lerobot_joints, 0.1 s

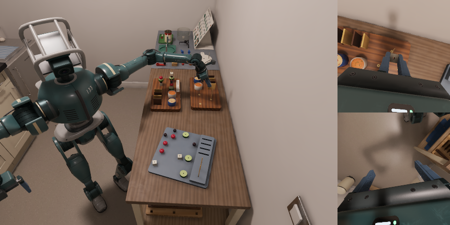R joints 144 87 -123 115 102 -109 29, 333 -417 233, 0 0 -100, 0 100 0, 110. L joints 97 100 -91 73 -102 66 17, 347 765 164, 36 35 -86, 69 -73 -1, 21. Torso joints 397. Base. Camera 976 -233 1011, -51 50 -70, 70 72 0
{"right_j1.pos": 144.5, "right_j2.pos": 87.4, "right_j3.pos": -122.6, "right_j4.pos": 115.4, "right_j5.pos": 101.8, "right_j6.pos": -108.7, "right_j7.pos": 29.2, "right_grip.pos": 100, "left_j1.pos": 97.1, "left_j2.pos": 100.1, "left_j3.pos": -91.1, "left_j4.pos": 72.9, "left_j5.pos": -102.1, "left_j6.pos": 66.5, "left_j7.pos": 17.3, "left_grip.pos": 19, "t1.pos": 397.0, "forward.pos": 0.0, "left.pos": 0.0, "turn_left.pos": 0.0}

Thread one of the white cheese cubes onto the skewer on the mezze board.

{"right_j1.pos": 144.5, "right_j2.pos": 87.3, "right_j3.pos": -122.6, "right_j4.pos": 115.3, "right_j5.pos": 101.8, "right_j6.pos": -108.6, "right_j7.pos": 29.2, "right_grip.pos": 100, "left_j1.pos": 96.9, "left_j2.pos": 99.0, "left_j3.pos": -91.1, "left_j4.pos": 71.3, "left_j5.pos": -101.8, "left_j6.pos": 66.2, "left_j7.pos": 16.9, "left_grip.pos": 17, "t1.pos": 397.0, "forward.pos": -0.1, "left.pos": 0.1, "turn_left.pos": 0.0}
